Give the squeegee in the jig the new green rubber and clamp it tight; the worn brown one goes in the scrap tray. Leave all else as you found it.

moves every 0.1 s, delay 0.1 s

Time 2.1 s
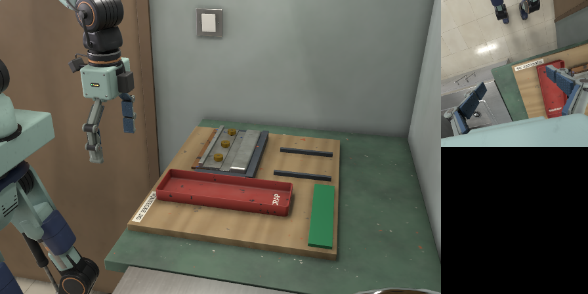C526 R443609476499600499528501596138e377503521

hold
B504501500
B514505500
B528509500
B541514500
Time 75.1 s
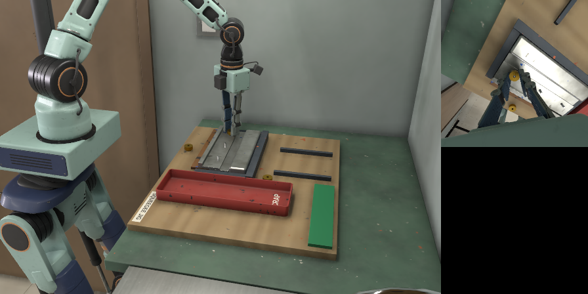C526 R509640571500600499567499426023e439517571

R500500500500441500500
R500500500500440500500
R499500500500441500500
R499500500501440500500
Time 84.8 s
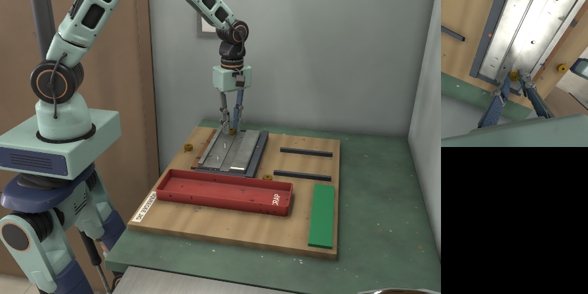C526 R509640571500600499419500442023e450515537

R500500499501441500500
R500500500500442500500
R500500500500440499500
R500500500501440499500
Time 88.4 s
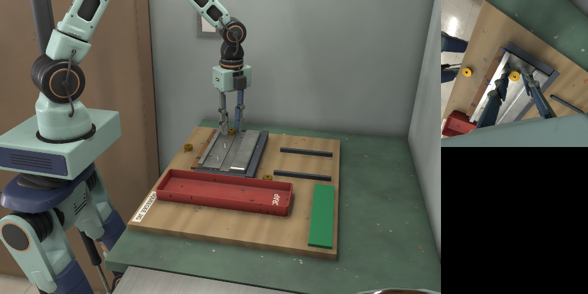C526 R509640571500600500590500544034e442514558

R499500500500559500500
R500500500500560500500e493504519
R500500500500559500500
R500500501500560500500
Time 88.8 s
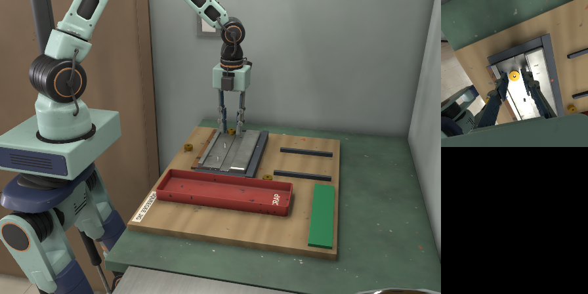C526 R509640571500600500590500457034e440515564

R500500500500555500500
R500500500500535500500
hold
hold
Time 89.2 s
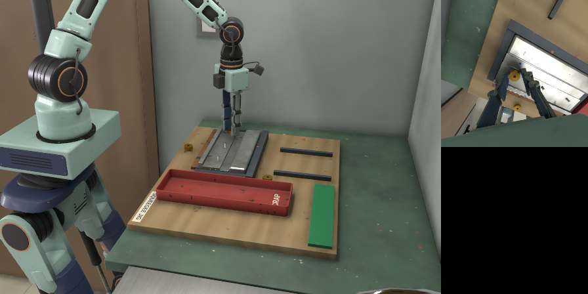C526 R509640571500600500546500411034e438517571

hold
R500500500500500500481
hold
hold
hold
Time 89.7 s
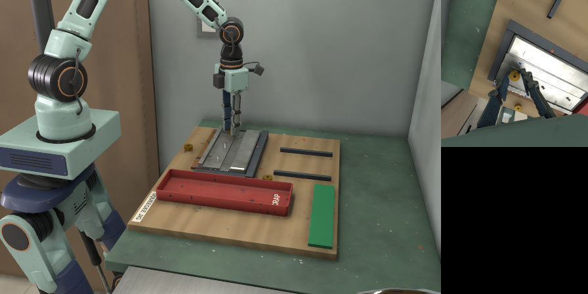C526 R509640571500600500546500411028e438517571

hold
hold
R500500500500486500500
R500500500500462500500
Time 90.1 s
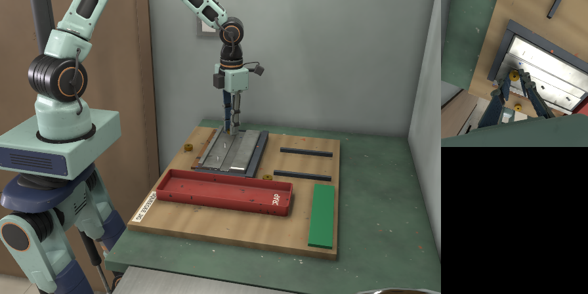C526 R509640571500600500546500411023e438517571

R500500500500446500500
R500500500500442500500
R500500500500442500500
R500500500500440500500
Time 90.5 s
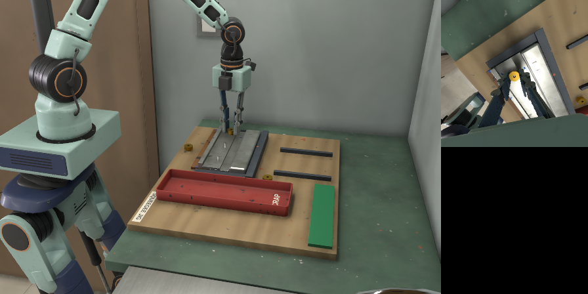C526 R509640571500600500592500462023e440515565

R500500500500441499500
R500500500500441499500
R500500500500441500500
R499500500500441500500
